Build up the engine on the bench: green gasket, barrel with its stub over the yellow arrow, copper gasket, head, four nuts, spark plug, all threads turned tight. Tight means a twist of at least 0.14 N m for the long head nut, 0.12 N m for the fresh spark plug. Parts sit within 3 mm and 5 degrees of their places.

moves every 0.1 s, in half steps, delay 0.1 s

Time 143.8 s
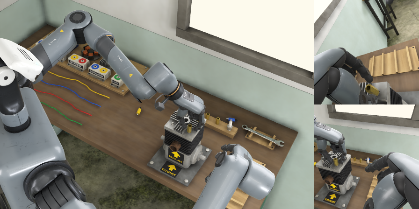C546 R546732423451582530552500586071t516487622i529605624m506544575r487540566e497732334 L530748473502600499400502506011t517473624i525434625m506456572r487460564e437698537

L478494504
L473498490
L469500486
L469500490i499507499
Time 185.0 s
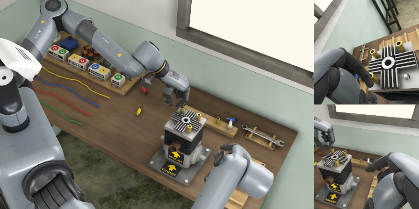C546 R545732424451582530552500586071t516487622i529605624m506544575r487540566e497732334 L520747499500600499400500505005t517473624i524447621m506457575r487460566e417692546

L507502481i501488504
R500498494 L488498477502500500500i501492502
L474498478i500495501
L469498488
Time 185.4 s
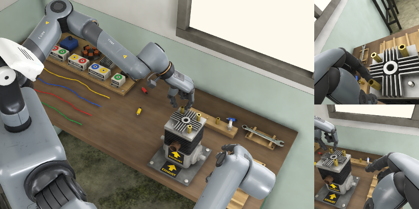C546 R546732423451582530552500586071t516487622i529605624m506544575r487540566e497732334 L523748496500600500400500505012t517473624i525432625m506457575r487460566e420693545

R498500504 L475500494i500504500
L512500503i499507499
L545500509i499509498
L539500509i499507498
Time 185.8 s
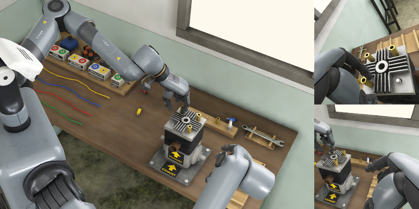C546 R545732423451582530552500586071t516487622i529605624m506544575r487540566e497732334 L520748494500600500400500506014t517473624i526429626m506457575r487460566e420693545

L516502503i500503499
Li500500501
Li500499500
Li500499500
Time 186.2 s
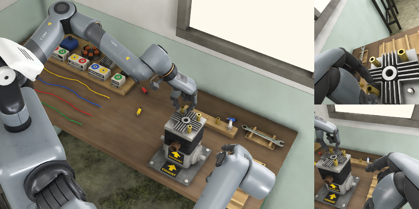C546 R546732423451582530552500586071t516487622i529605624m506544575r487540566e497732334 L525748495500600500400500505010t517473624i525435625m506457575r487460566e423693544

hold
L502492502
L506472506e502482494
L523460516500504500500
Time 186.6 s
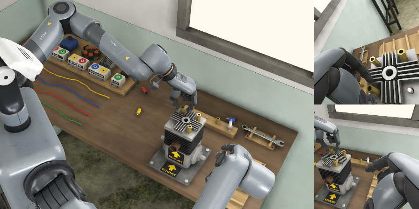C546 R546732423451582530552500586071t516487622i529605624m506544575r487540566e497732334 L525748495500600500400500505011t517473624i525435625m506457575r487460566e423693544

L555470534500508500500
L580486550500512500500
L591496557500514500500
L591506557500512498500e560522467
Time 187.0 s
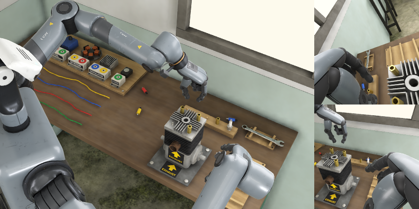C546 R545732423451582530552500586071t516487622i529605624m506544575r487540566e497732334 L536741503500600500401500511011t517473624i525435625m506457575r487460566e429692540

L589518555500512498500e563528459
L580534552500512498500e567538453
L568560543500510498500e561550453
L553582534502506498500e553552456
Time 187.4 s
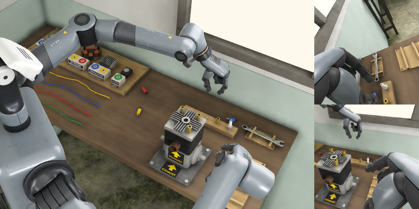C546 R545732423451582530552500586071t516487622i529605624m506544575r487540566e497732334 L555745515499600499402500521011t517473624i525435625m506457575r487460566e444699531

R500500500 L534598523502504498500
L517604513
L506608506
L502598502
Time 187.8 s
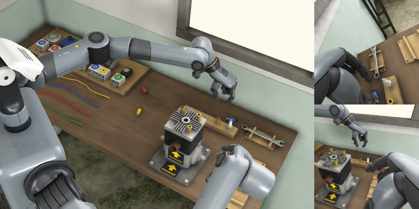C546 R546732423451582530552500586071t516487622i529605624m506544575r487540566e497732334 L564765520500600499403500524011t517473624i525435625m506457575r487460566e452711523

L500578500
L500552500
L500522500
L498504500
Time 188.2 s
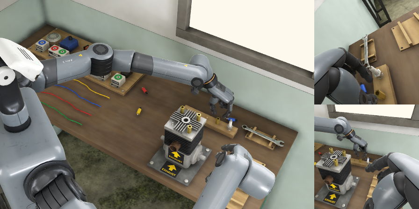C546 R546732423451582530552500586071t516487622i529605624m506544575r487540566e497732334 L564783520500600500403500524011t517473624i525435625m506457575r487460566e453720520

hold
hold
hold
hold
L500498498
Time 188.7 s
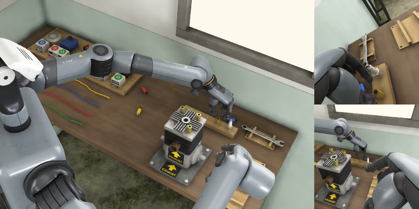C546 R546732423451582530552500586071t516487622i529605624m506544575r487540566e497732334 L564783521500600500403500524011t517473624i525435625m506457575r487460566e453721521

hold
L500498500
hold
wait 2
L500518502500502500500
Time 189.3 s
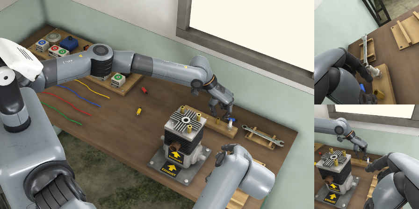C546 R546732423451582530552500586071t516487622i529605624m506544575r487540566e497732334 L564783520500600500403500524011t517473624i525435625m506457575r487460566e453721521

L500536504500504502500e508514477
L500536502e510512477
L502524500
L500514500
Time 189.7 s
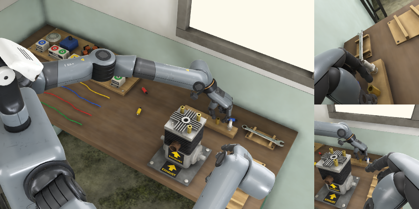C546 R546732423451582530552500586071t516487622i529605624m506544575r487540566e497732334 L564789521499600500403499526011t517473624i525435625m506457575r487460566e455723517

hold
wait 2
Lt500498500i500501500
Lt500495500i500504500
hold
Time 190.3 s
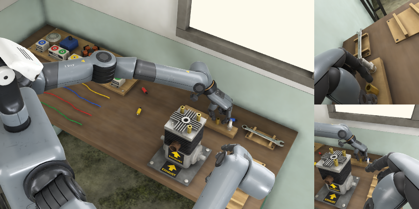C546 R546732423451582530552500586071t516487622i529605624m506544575r487540566e497732334 L564791521499600500403499526010t517472624i525435625m506457575r487460566e456724516

Lt500496500i500504500
Lt500496500i500504500
Lt500496500i500504500
Lt500501500i500505500
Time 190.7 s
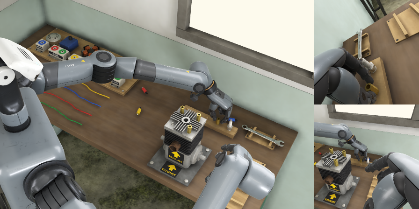C546 R546732423451582530552500586071t516487622i529605624m506544575r487540566e497732334 L564790521499600500403499526004t517468624i525439625m506457575r487460566e456724516

Lt500499500i500502500
L500494500t501494498i500504498m500500499
L500480500t501488497i499507497m500500497r500500497
L500452500t501492498i500505498
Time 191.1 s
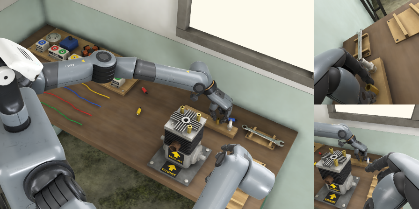C546 R546732423451582530552500586071t516487622i529605624m506544575r487540566e497732334 L564790521499600500403499526002t517467624i524442625m506457575r487460566e456724516

L500424500t501495499i500504499m500500497r500500497
L498404500m500500497r500500497
L498398500m500500497r500500497e489446519
L500396500m500500497r500499498e495446508
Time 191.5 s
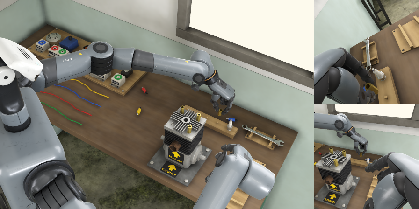C546 R546732423451582530552500586071t516487622i529605624m506544575r487540566e497732334 L564775521500600500403500526000t516466623i525441625m506457571r487460562e454716521

L498396498500498500500e496446506
L491398493500492500500
L481402487500486500500
L468418476500476500500t502495499i500506498m500499499r500499499
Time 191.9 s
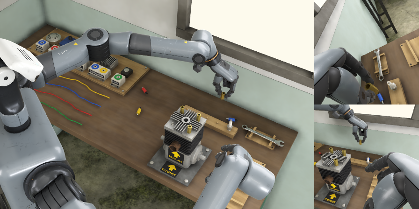C546 R546733423451582530552500586071t516487622i529605624m506544575r487540566e497732334 L563752520500600500403500523000t516466623i525441625m506456568r487459560e451704524

L457442467500468502500t502494498i499507497m500499498r500499498
L453464462498464500500t502492498i499508497m500500498r500499498
L453480462498462500500t502491497i499509497m500500497r500499498
L453492462500462502500t502490497
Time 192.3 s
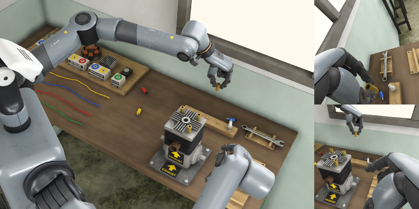C546 R545732423451582530552500586071t516487622i529605624m506544575r487540566e497732334 L555738514500600500400500501000t516466623i524442624m506456566r487458559e442693531

L455496461500464502500t502489497i499511496m500499498r500500499
L455500461498464500500r500500499
L453500464498462500500e488474501
L453500464500462502500e494472494
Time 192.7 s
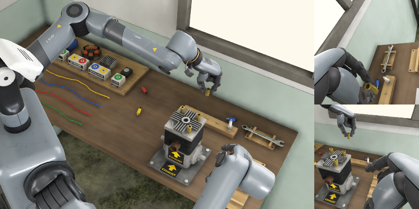C546 R546732423451582530552500586071t516487622i529605624m506544575r487540566e497732334 L546737506500600500403500476000t516465623i524442625m506455564r486457557e436688534

L453500462500464502500
L455500461498464502500
L455498463498464502500
L453500462500464502500
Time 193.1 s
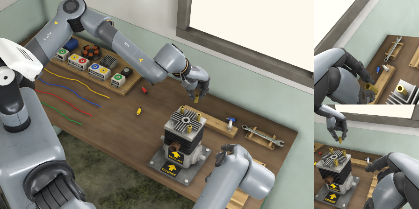C546 R546732423451582530552500586071t516487622i529605624m506544575r487540566e497732334 L534737497500600500415500447000t516465623i524442625m506455563r486457557e435683532

L453500462500462500500
L455498461500462500500e512478477
L455502461500464502500e514478473
L455510463500464502500
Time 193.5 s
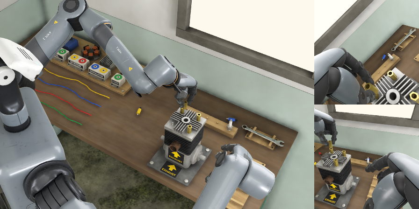C546 R546732423451582530552500586071t516487622i529605624m506544575r487540566e497732334 L524737488501600499434500425000t516465623i524442625m506455563r486457557e437679529

L457518465500466502500
L472526478500478502500
L489530491
L498520498t503493498i499508497
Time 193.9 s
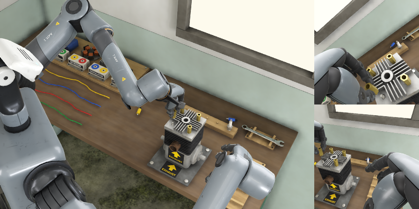C546 R546732423451582530552500586071t516487622i529605624m506544575r487540566e497732334 L516741481501600500453500412000t516465623i524442625m506455563r486457557e441678524

Lt503496499i499505498
Lm500501502r500501501
Lr500501502
Lm500500502
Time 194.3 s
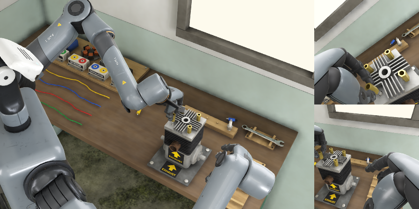C546 R546732423451582530552500586071t516487622i529605624m506544575r487540566e497732334 L515743481500600500453500412001t517466624i525442625m506455564r486457557e442679524

hold
L500502502
L498506502500500498500
L498508502502500498500
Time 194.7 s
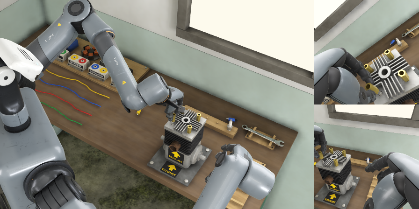C546 R546732423451582530552500586071t516487622i529605624m506544575r487540566e497732334 L515744481500600500453500412001t517466624i525442625m506455566r487458559e442679524

L500510502502500498500
L500512500502500498500
L500512500
L500510500
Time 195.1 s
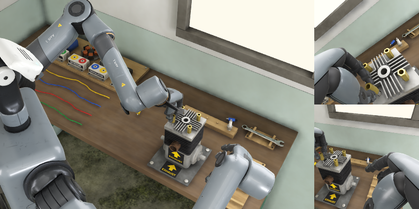C546 R546732423451582530552500586071t516487622i529605624m506544575r487540566e497732334 L515746482502600501453502412001t517466624i525442625m506455566r487458559e442680525

L498510500
L498512500
hold
L500498500t501494498
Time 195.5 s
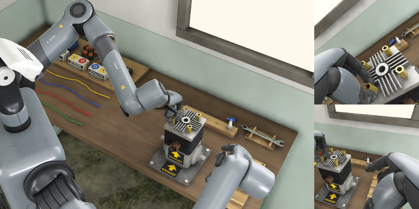C546 R546732423451582530552500586071t516487622i529605624m506544575r487540566e497732334 L515748482502600501453502412001t517466624i525442624m506455566r487458559e443681525

Lt501493498i500507498
Lm500500499r500500499
L500500500
Lr500499499
hold
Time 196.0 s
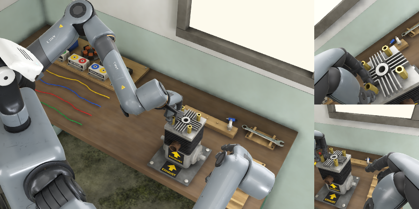C546 R546732423451582530552500586071t516487622i529605624m506544575r487540566e497732334 L515748482502600501453502412001t517466623i524442625m506455565r487458558e442681525

L500500500500502500500t501495499i500505499
L500500502500526500500r500500501
L502500502500556500500m500500501r500501501
L502500504498572500500r500501501
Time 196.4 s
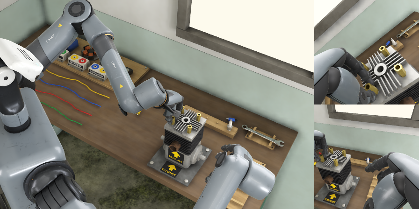C546 R546732423451582530552500586071t516487622i529605624m506544575r487540566e497732334 L516748482502600501441502419001t517466624i524442625m506455565r486457558e441681526

L502500504498574500500e446508548
L502500502500574498500t501493498i499505498
L502502502500576498500t501491497i499507497
L502500502498576500500t501490497i499508497m500500499r500499499
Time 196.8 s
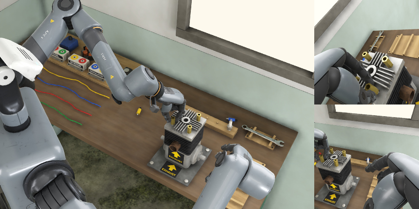C546 R546732423451582530552500586071t516487622i529605624m506544575r487540566e497732334 L516748482502600500407502464001t517466624i524442625m506455566r487458559e430683536

L502500502498572500500i499509496m500500498e462506521
L504500502500548498500t502489497i499510496r500499498
L502498502500518498500i499511496
hold
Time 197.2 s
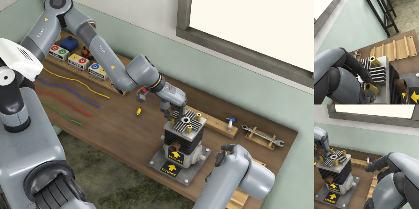C546 R545732423451582530552500586071t516487622i529605624m506544575r487540566e497732334 L516748482502600499400502506000t517466623i524443624m506455564r486457557e422685541

hold
Lt501490497i499509496
Lt501496499i500504499
Lt500501500i500499500
Lt500501500i500499500
Lt500501500i500498500
Lt500502500i500498500
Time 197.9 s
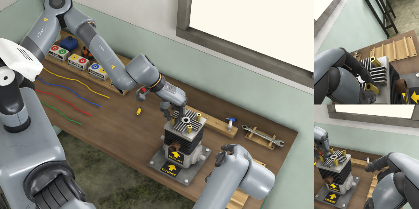C546 R546732423451582530552500586071t516487622i529605624m506544575r487540566e497732334 L516748482502600499400502506003t516468624i525441625m506455564r486457556e422685542

Lt500504500i500496500m500500501r500500501
Lt500505500i500495500m500501505r500501505
Lm500501507r500503506
Lm500501507r500502507
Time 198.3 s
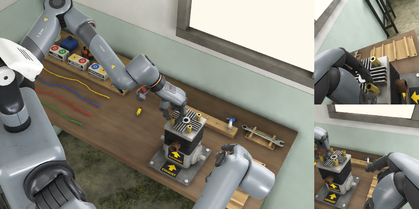C546 R546732423451582530552500586071t516487622i529605624m506544575r487540566e497732334 L516748482502600499400502506009t516472624i525436625m506456567r487458560e422685542

Li500499500m500500505r500501505
L494498506500500502500m500500504
L487494511502500504500r500500502
L480494504502500504500
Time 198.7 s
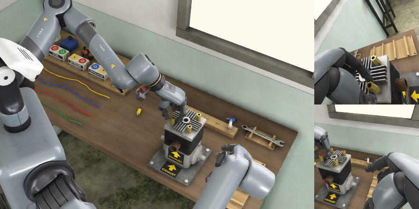C546 R546732423451582530552500586071t516487622i529605624m506544575r487540566e497732334 L516748483501600499400501506011t516473624i525435625m506457574r487460566e421685542

L473496492
L469500488
L467500491i499507499
L474502498i499512498
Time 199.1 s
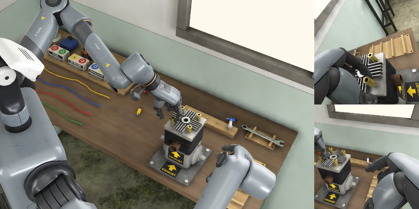C546 R546733423451582530552500586071t516487622i529605624m506544575r487540566e497732334 L511747482500600500400500506016t516473624i526424626m506457575r487460566e418684543

L487502509i499515498
L504502522i499513498
R500500504 L518502529i499505499
L530504524i500499500
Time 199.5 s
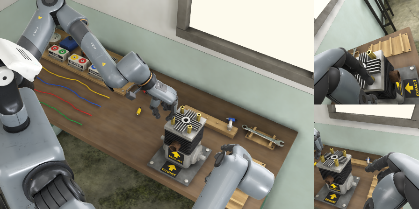C546 R545732423451582530552500586071t516487622i529605624m506544575r487540566e497732334 L509747483500600500400500507007t516473624i524443623m506457575r487460566e416684543

L535504513i501494501
L526504498i501489503
L511504485i501488503
R500500496 L492500479i501491502e506492494
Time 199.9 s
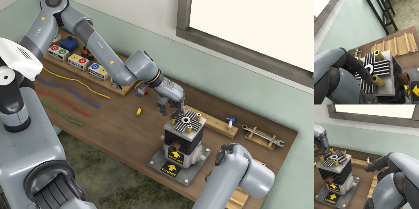C546 R546732424451582529552500586071t516487622i529605624m506544575r487540566e497732334 L515747486500600500400500506009t516473624i525439624m506457575r487460566e419685543

L476498478i500494501
R498498498 L469500482
L469502490i500504500
R498500502 L478502500i499509499
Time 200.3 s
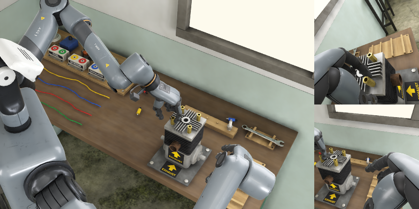C546 R546732423451582530552500586071t516487622i529605624m506544575r487540566e497732334 L511747481500600500400500506017t516473624i526423626m506457575r487460566e418684542

L489502509i499513498
L504502522i499514498
R498498504 L516502531i499511498
L529500534
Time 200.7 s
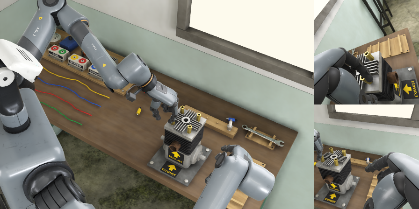C546 R545732422451582530552500585071t516487622i529605624m506544575r487540566e497732334 L509747481500600499400500509011t516473624i525435625m506457575r487460566e417684543

R503500508 L537500537
L531500534i500498500
R503502514 L520500529i501492502
L506500522i501488503
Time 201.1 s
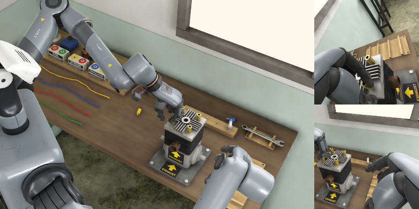C546 R545732422451582530552499585071t516487622i529605624m506544575r487540566e497732334 L513747480499600499400499510005t516473624i524447621m506457575r487460566e420685542

L491500515i501485504
L483502511i501485504e484492503
R502502502 L481504510i501487503
L487504511
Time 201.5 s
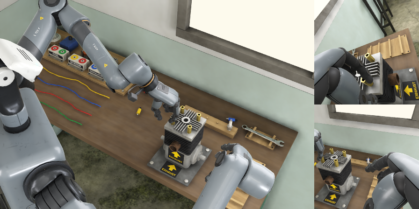C546 R545732424451582530552500586071t516487622i529605624m506544575r487540566e497732334 L509747481500600500400500508011t516473624i525434625m506457575r487460566e418684543

R500500500 L497504512
R502500500 L510504521
L522504530i500499500
L533504534i500499500
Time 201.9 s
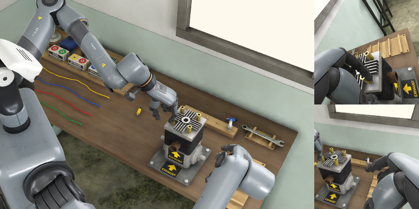C546 R545732422451582530552500586071t516487622i529605624m506544575r487540566e497732334 L509747481500600500400500509012t516473624i525432625m506457575r487460566e416684543

R503502508 L541504537i500497500
L535504533
L524502528i501488503
R507504513 L508502521i501485504
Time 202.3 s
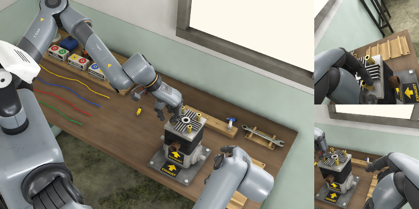C546 R545732421451582530552499585071t516487622i529605624m506544575r487540566e497732334 L512747480499600499400499510007t516473624i524443622m506457575r487460566e420685542

R505502514 L493502517i501483504
L479504510i501490502
L472502498i500499500
R496498494 L478500498i499506499
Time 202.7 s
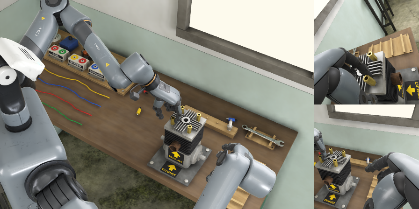C546 R546733424451582529551500586071t516487622i529605624m506544575r487540566e497732334 L511747482500600500400500507019t516473624i527420627m506457575r487460566e418685543

L488502501i499513499
R498498498 L503502514i498518498e498494498
L514502525i498521497
L522502528i498522497
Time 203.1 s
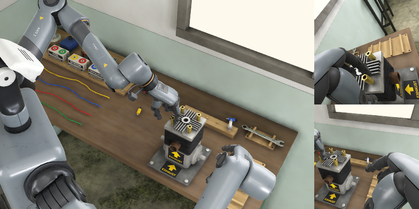C546 R546732423451582530552500586071t516487622i529605624m506544575r487540566e497732334 L510747482500600500400500507019t516473624i526420626m506457575r487460566e417684543

R496500506 L526502524i498522496
L516502505i498518496
L503500488i499510497
L490498479i500504499
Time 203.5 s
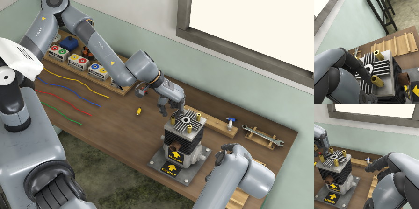C546 R545732424451582529552500586071t516487622i529605624m506544575r487540566e497732334 L515748486499600500400499506008t516473624i525441623m506457575r487460566e419685542

L476498474i500502499
R498498496 L466500471i500502499
R495496492 L463500469i500504499
R495496488 L494500468i499507498
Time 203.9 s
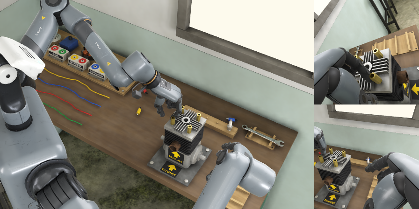C546 R546733425451582529551501586071t516487622i529605624m506544575r487540566e497732334 L512748486500600501400500503012t516473624i525432625m506457575r487460566e418685543

L532502469498508502500e537498485
L534502471i499509498
hold
L500500502i500499501
